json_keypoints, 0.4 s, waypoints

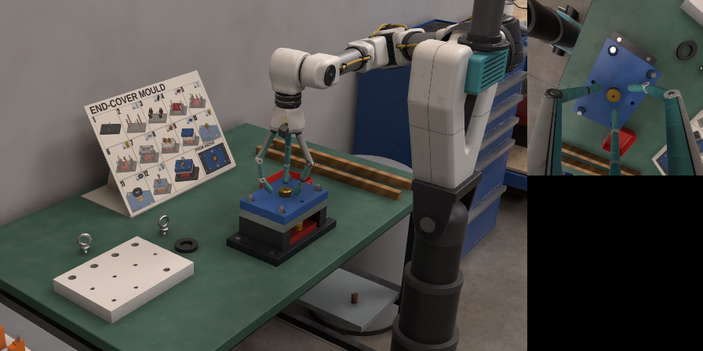R 407 -26 987, 0 0 -100, 100 0 0, 58, tips 0 -36 200, 30 17 200, -30 18 199. Base. Camera -484 1256 1735, 54 -73 -42, -80 -61 3
{"arm": {"points": [407.0, -26.4, 1107.0, 368.6, -26.4, 986.9, 446.3, -26.4, 987.2], "thumb": [0.0, -35.7, 199.6], "index": [30.4, 17.4, 199.5], "middle": [-30.4, 17.6, 199.2]}, "base": [0.0, 0.0, 0.000]}

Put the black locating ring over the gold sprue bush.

{"arm": {"points": [498.5, 99.9, 1128.7, 451.1, 100.5, 1008.5, 547.0, 99.7, 1009.0], "thumb": [0.0, -44.1, 199.6], "index": [38.6, 22.3, 199.5], "middle": [-38.6, 22.3, 199.2]}, "base": [0.0, 0.1, 0.000]}
